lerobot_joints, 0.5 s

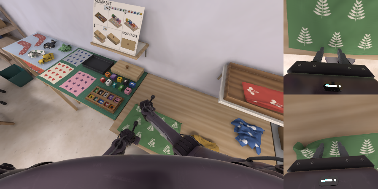R joints 20 -7 -36 48 22 -57 45, 537 -59 826, 30 -16 -94, -47 -88 0, 46. L joints -16 12 -35 93 4 -61 5, 316 56 826, 18 -10 -98, -47 -88 0, 46. Torso joints 945. Base. Head 0 55. Camera 126 1 1645, 57 0 -82, 0 -100 0
{"right_j1.pos": 19.8, "right_j2.pos": -6.7, "right_j3.pos": -35.8, "right_j4.pos": 47.9, "right_j5.pos": 21.9, "right_j6.pos": -56.9, "right_j7.pos": 44.7, "right_grip.pos": 42, "left_j1.pos": -16.3, "left_j2.pos": 11.9, "left_j3.pos": -35.5, "left_j4.pos": 93.0, "left_j5.pos": 4.3, "left_j6.pos": -60.8, "left_j7.pos": 5.2, "left_grip.pos": 42, "t1.pos": 944.6, "forward.pos": 0.0, "left.pos": 0.0, "turn_left.pos": 0.0, "pan.pos": 0.0, "tilt.pos": 55.0}

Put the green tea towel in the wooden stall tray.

{"right_j1.pos": 21.3, "right_j2.pos": -7.7, "right_j3.pos": -34.9, "right_j4.pos": 43.3, "right_j5.pos": 20.5, "right_j6.pos": -54.3, "right_j7.pos": 45.7, "right_grip.pos": 42, "left_j1.pos": -15.1, "left_j2.pos": 10.9, "left_j3.pos": -35.6, "left_j4.pos": 89.7, "left_j5.pos": 4.1, "left_j6.pos": -59.1, "left_j7.pos": 5.3, "left_grip.pos": 42, "t1.pos": 943.9, "forward.pos": 0.1, "left.pos": 0.1, "turn_left.pos": 0.0, "pan.pos": 0.0, "tilt.pos": 55.0}
